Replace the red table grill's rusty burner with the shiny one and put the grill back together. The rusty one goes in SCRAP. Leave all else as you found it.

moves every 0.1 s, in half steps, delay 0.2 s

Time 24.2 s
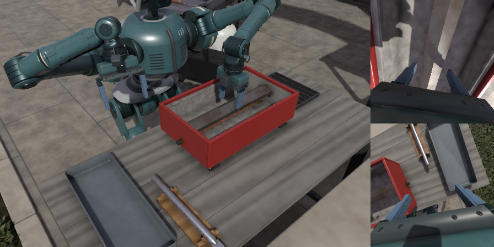C539 R456638443515595473412500453110e379616454 L539670487499600500561501421074e576599550

L500518500
L500504500500500500500
hold
hold
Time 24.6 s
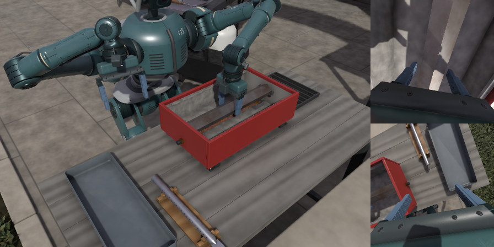C539 R456638443515595473412500453110e379616454 L539675487500600500561500421074e576600549

L502500501500500500460
L502500501500500500460
L500500500500500500460
L500500500500500500460
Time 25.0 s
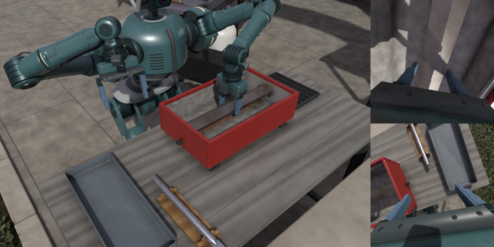C539 R456638443515595473412500453110e379616454 L539675487500600500561500421066e577600549

L500500500500500500490
L500500500500500500490
L500500500500500500490
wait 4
L500480500
L500458500
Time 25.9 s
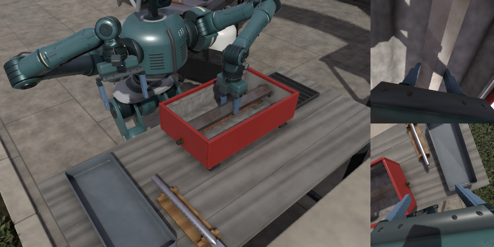C539 R456638443515595473412500453110e379616454 L539675487500600500561500421056e577600549

L499438498
L498428499
L502424501
L508428507500504500500
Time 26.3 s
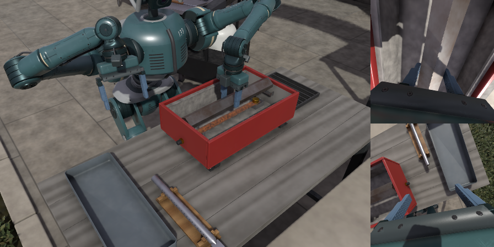C539 R456638443515595473412500453110e379616454 L539664487500600500561500421056e576596551

L529446528500516500500e512488543
L552466549500526500500e527500562
L566484559499532502500e538516576
L571494563500536500500e539526579
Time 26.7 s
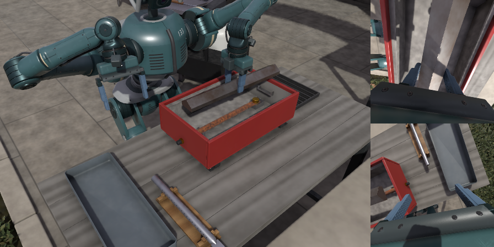C539 R455638443515595473412500453110e379616454 L543653491500600500554500416056e576593556

L572498566500536500500e535530579
L572498568500536500500e528532580
L572500568500536500500e523534578
L572500568501536498500
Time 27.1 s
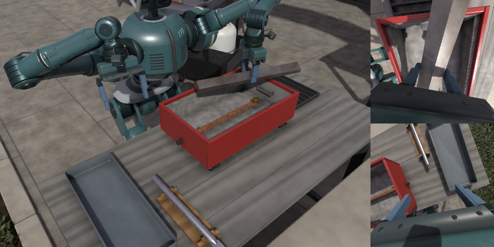C539 R456638443515595473412500453110e379617454 L561652507499600499526499403056e586600578

L570498565502536499500
L572498566502536501500
L574500566500536500500
L572500566500536500500
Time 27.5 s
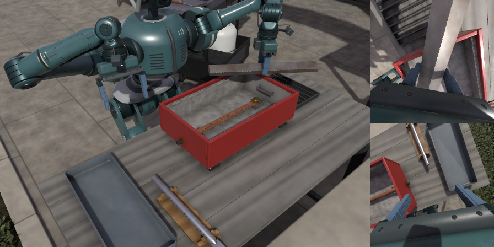C539 R456638443515595473412500453110e379616454 L574652520500600500501500400056e589607591

L570498565500536500500e495532559
L570500565500536500500e492530556
L572506566501536498500e491534550
L571518563501536498500e491538545
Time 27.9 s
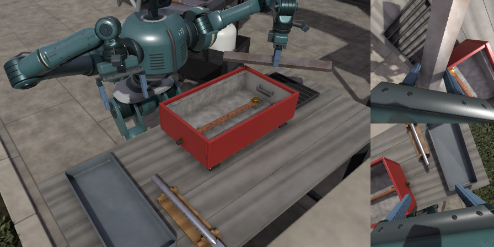C539 R456638443515595473412500453110e379616454 L592652536499600499470499405056e588617608

L560544556500530500500e490538541
L547570544502522501500
L528590525502514499500
L511600512501506498500
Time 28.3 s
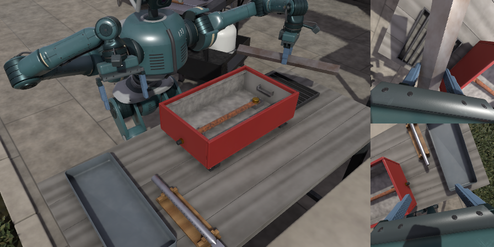C539 R456638443515595473412500453110e379617454 L604659547499600499451499413056e587624616

L503602505
L499596502
L500578500
L500554500
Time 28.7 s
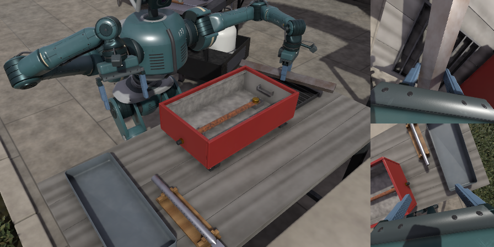C539 R456638443515595473412500453110e379616454 L607684549500600500447500415056e585632621

L500534500
L498522499
L500510500
hold
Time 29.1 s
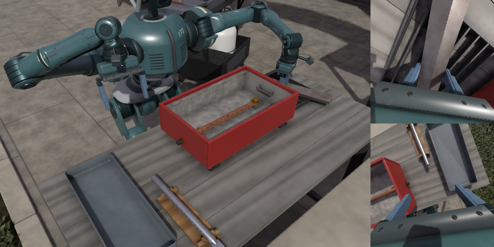C539 R456638443515595473412500453110e379616454 L607693549500600500447500415056e585633621

hold
hold
L498500499502500501512
hold
hold
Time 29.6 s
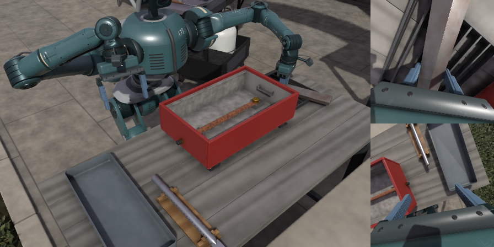C539 R456638443515595473412500453110e379616454 L607693549500600500447500415057e585633621

hold
L502490501
L500472500
L498454499
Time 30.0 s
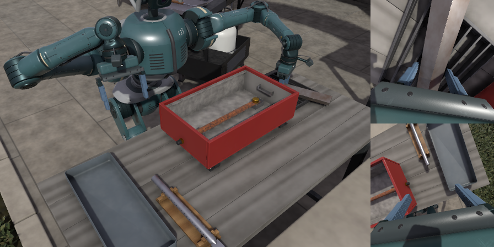C539 R456638443515595473412500453110e379616454 L607693549500600500447500415068e585633621

L499440498500502500500
L494430492500512500500
L486422483499524502500
L480418477499532502500e509472478
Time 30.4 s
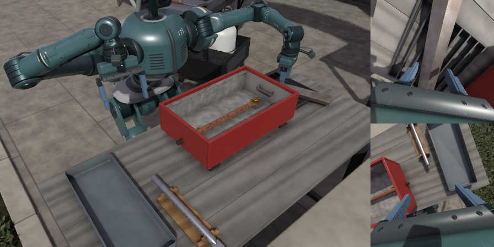C539 R456638443515595473412500453110e379616454 L606680548500600500444500417068e585632620

L476418474500534500500e508462475
L471426470500536500500
L465440464500536500500
L458456458500534500500
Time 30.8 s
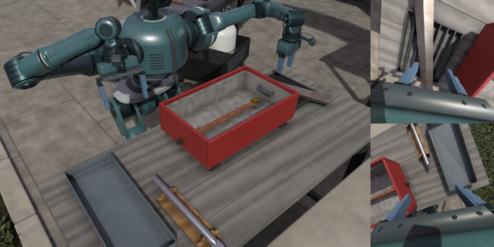C539 R455638443515595473412500453110e380617454 L601663543500600500425500434068e587625615

L452468450500534500500
L448482445499536502500
L443492441499536502500
L437498437500534500500
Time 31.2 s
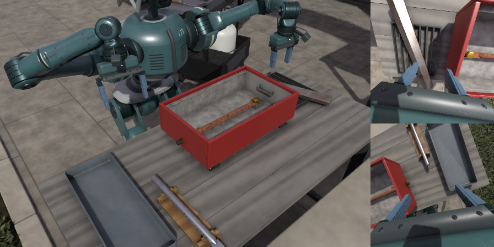C539 R456638443515595473412500453110e380617454 L591656533500600500410500457068e589618606

L436500435498534499500e504468437
L436502435498534501500e501468435
L439504438499534502500e498472430
L449502447500528500500e497480441
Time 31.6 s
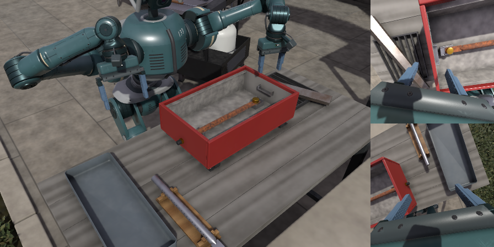C539 R456638443515595473412500453110e380616454 L579655521500600500402500478068e590613596

L463502462498520499500e496488457
L478502477498512501500
L490500491499506502500
hold
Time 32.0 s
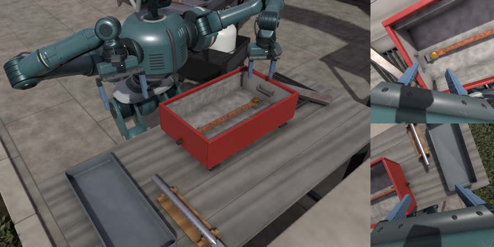C539 R455638443515595473412500453110e380617454 L569656510500600500400500498068e590608582

hold
hold
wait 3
L502518501500500500474
L502536501
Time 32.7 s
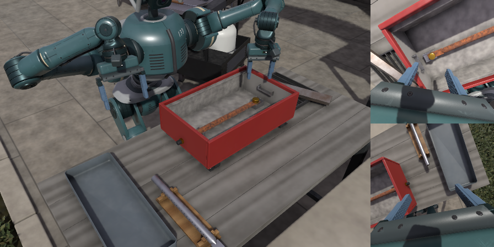C539 R456638443515595473412500453110e380616454 L568656510500600500400500499068e590608582

L500554500
L501564498
L501566498501498498500e507520496
L500562500e505514497
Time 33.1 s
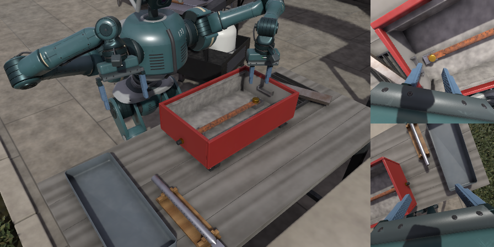C539 R456638443515595473412500453110e380616454 L568665510500600500400500499042e591612581

L500552500
L500542500
L500534500
L499528502
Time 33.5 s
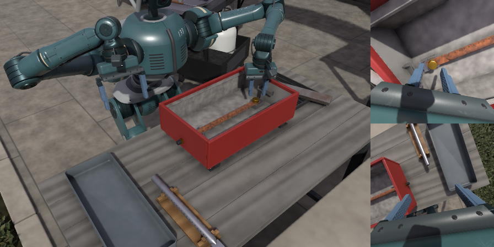C539 R456638443515595473412500453110e379616454 L569677510500600500400500498042e592616580

L502516501
L500504500
hold
hold
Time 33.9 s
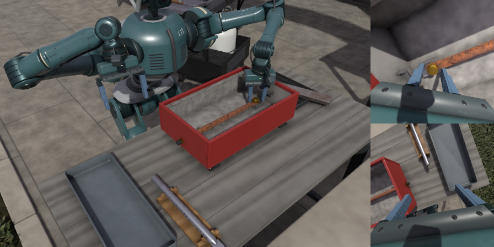C539 R456638443515595473412500453110e380616454 L569682510500600500400500498042e593617580

L500500500500500500460
L500500500500500500460
L500500500500500500460
hold
hold
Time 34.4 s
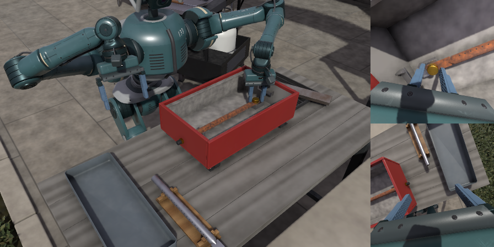C539 R456638443515595473412500453110e380616454 L568682510500600500400500498032e593617580

hold
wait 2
L502500499500488500500
L502500499500468500500
L502500499500434500500
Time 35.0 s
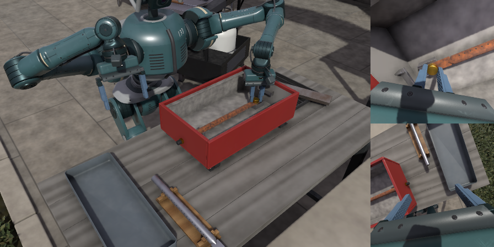C539 R455638443515595473412500453110e380616454 L568682510500600500400500497024e593617580

L502500499500406500500e498488501
L504500499501392498500
L504500499501388498500
L504500499501390498500e496488499
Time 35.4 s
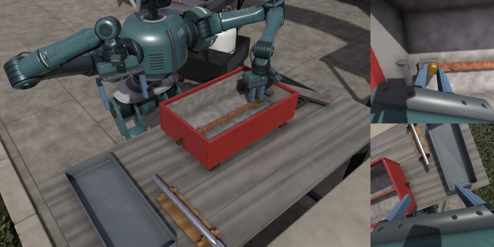C539 R455638443515595473412500453110e379616454 L568682510500600500416500446024e592616580

L504500499501388498500
L504500501501388498500
L506500502502388499500e496486499
L506500502502388499500
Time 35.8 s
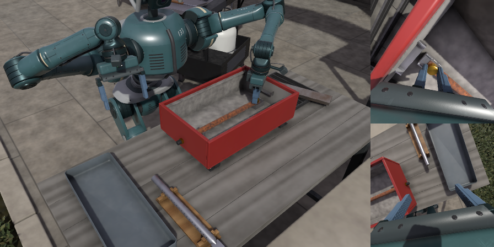C539 R455638443515595473412500453110e379616454 L568682510499600499482499402024e592614580

L506500502502388499500
L506500502502390499500e495486496
L505498504502388499500
L505498504504388499500
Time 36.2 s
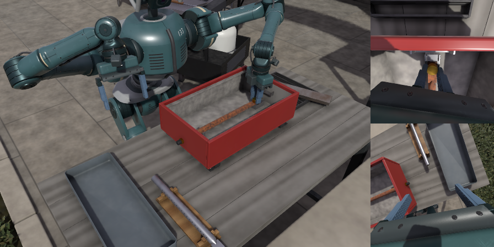C539 R455638443515595473412500453110e379616454 L568682509499600499560499420024e591612580

L505498504504388499500e493482494
L503498503502388499500
L503498503502388499500
L503498503502388499500
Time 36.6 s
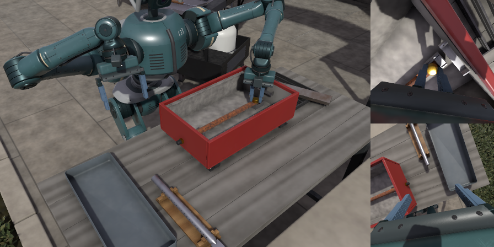C539 R455638443515595473412500453110e379616454 L568682509500600499599500489024e590609579

L503498503502388499500e500502500
L503498503502388499500
L503498503502388499500
L501498502502388499500e500500500
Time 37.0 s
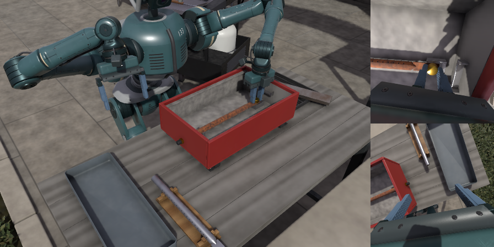C539 R455638443515595473412500453110e379616454 L568682509500600499582501558024e590608579

L501498502502388499500
L501498502502390501500
L501498502502392501500
L502498501502390499500
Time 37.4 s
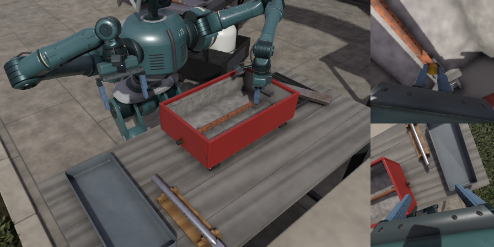C539 R456638443515595473412500453110e380617454 L568682510500600499512501599024e590608580

L502498501502396499500e492480493
L502498501502434501500
L502498501502476501500
hold
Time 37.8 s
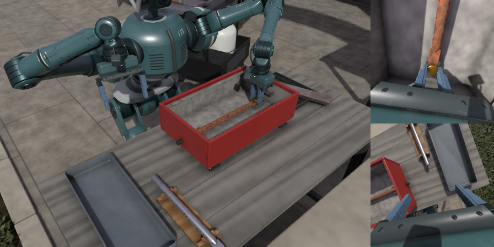C539 R456638443515595473412500453110e380616454 L568682510500600499437501578024e588606579

hold
L500500500500500500500
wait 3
L500500500500514500512
L502498501500532500500
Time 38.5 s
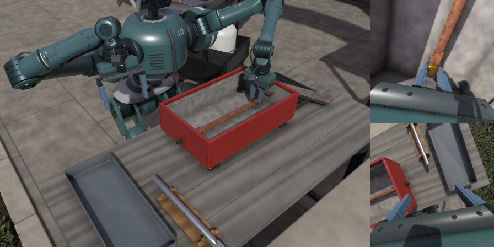C539 R456638443515595473412500453110e380617454 L568682510500600500429500571024e588605579

L502498501500564500500
L500500500500594500500
L498502499500606500500
L500500500500608500500e504510501
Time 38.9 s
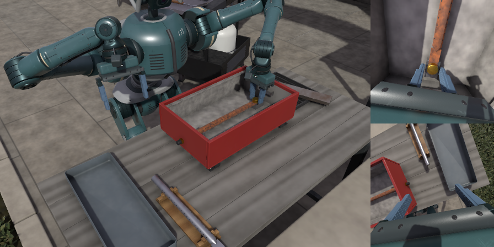C539 R456638443515595473412500453110e380617454 L569682510500600500458500591036e589607579

L500500500500610500500
L500500500500610500500
L500500500500608500500e504512501
L500500500499610502500
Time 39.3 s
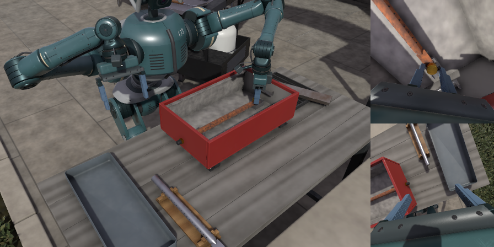C539 R455638443515595473412500453110e380617454 L568682510500600500537500593036e590610580

L500500500499610502500
L500500500500610500500e504508501
L500500500500610500500
L500500500500610500500
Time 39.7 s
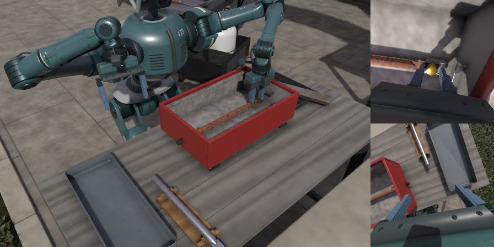C539 R456638443515595473412500453110e380617454 L569682510500600500593500536036e591613580

L500502500499608502500e503508503
L499500502499610502500
L500500500500610500500
L500500500500608500500
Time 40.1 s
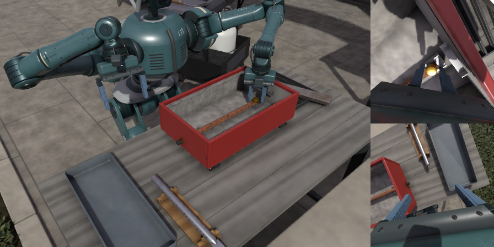C539 R456638443515595473412500453110e380616454 L568682510500600500590500456036e592615580

L500500500499608502500e501506502
L500500500499610502500
L500500500499610502500
L500500500500610500500e502506501
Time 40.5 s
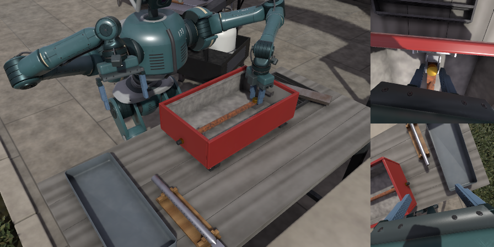C539 R456638443515595473412500453110e380617454 L569682510500600500530500404036e592617580

L500500500498610499500
L500500500499610502500
L500500500499608502500e502506501
L500500500500608500500
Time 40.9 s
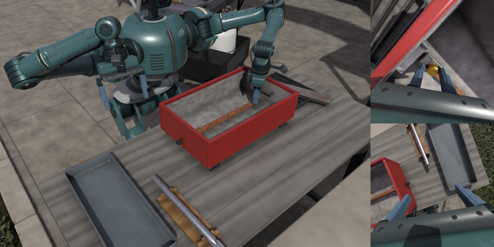C539 R456638443515595473412500453110e380617454 L568682510500600500459500409036e593618580

L500500500500610500500
L500502500500602500500
L500500500500564500500e500500500
L500500500500522500500
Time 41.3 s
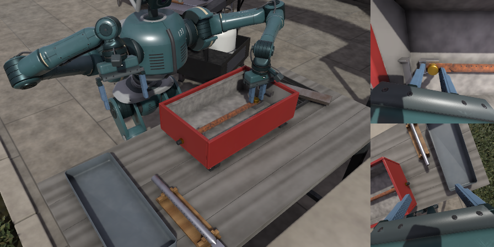C539 R456638443515595473412500453110e379616454 L569682510500600500403500477036e593621580

L500500500500504500500
L500500500
L500500500500498500464
L500500500500486500500
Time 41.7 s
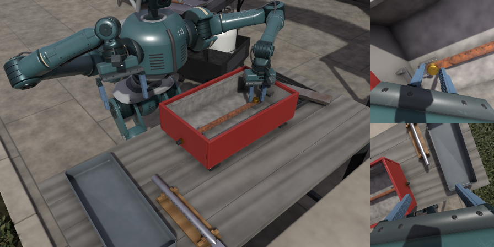C539 R456638443515595473412500453110e380616454 L569682510500600500400500496036e593620580

L500500500500468500500
L502500501500436500500
L502500501500406500500e498490501
L502500499501392498500
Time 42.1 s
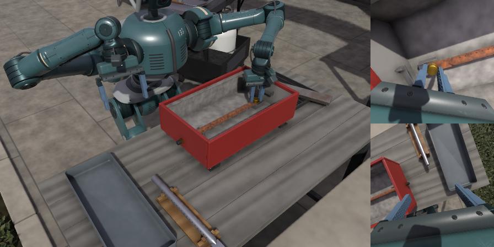C539 R455638443515595473412500453110e379616454 L568682510500600500402500479024e593621580

L502500499501388498500
L504500501501390498500
L504500501501390498500e498488501
L504500501502390499500
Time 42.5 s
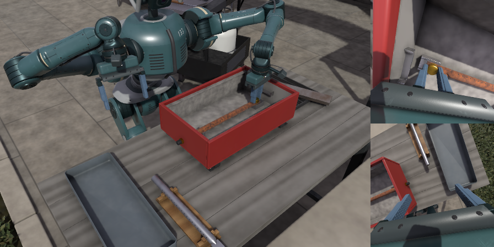C539 R455638443515595473412500453110e380617454 L568682510500600500446499416024e593619580

L504500501502388499500
L506500502502388499500e496488499
L506498502502388499500
L505498504502388499500
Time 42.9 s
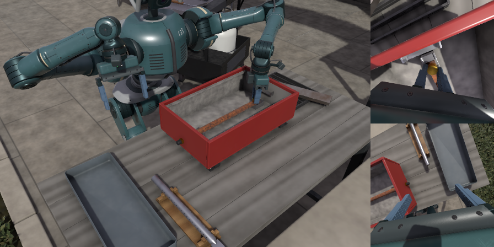C539 R455638443515595473412500453110e379617454 L568682509499600499525499403024e592617580

L505498504502388499500
L503498503502390499500e496486499
L503498503502390499500
L503498505504390499500
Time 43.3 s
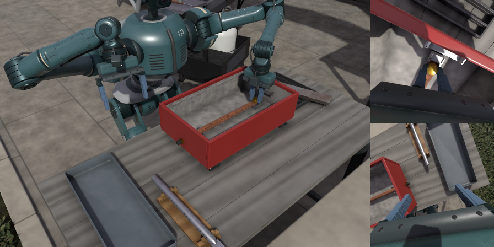C539 R455638443515595473412500453110e380617454 L568682509499600499588500452024e592615580

L503498505504388499500e495484496
L503498505502390499500
L503498505502390499500
L501498504502390499500e495486496
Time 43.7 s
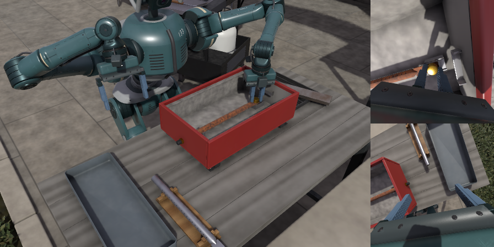C539 R456638443515595473412500453110e380617454 L568682509500600499598500521024e591613580

L501498504502390499500
L501498504502390501500
L501498504502390501500e493482496
L501498502502388501500
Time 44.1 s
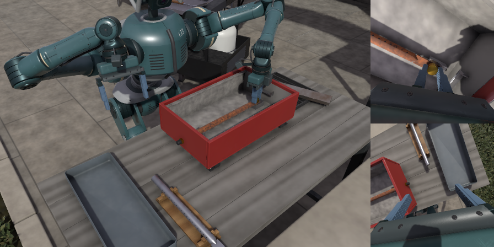C539 R456638443515595473412500453110e380617454 L568682509500600499542501591024e590610580

L499498502502388499500
L499498502502390501500
L499498502502400501500e491482495
L500498500502436501500
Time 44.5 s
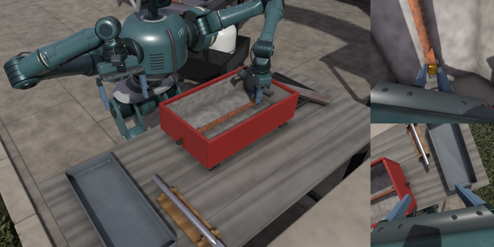C539 R456638443515595473412500453110e380616454 L568682510500600499461501592024e589607580

L502498501502476501500
hold
hold
L500498500500514500512
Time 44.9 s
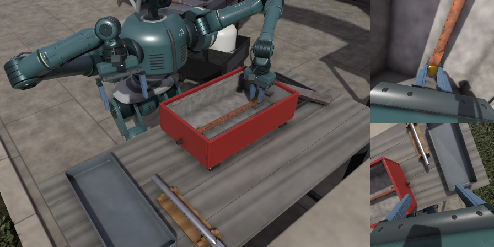C539 R456638443515595473412500453110e380617454 L568682510500600500430500571024e588605579

L500498500500532500500
L500498500502564501500
L502500501502594501500
L500502500499606502500e506514502
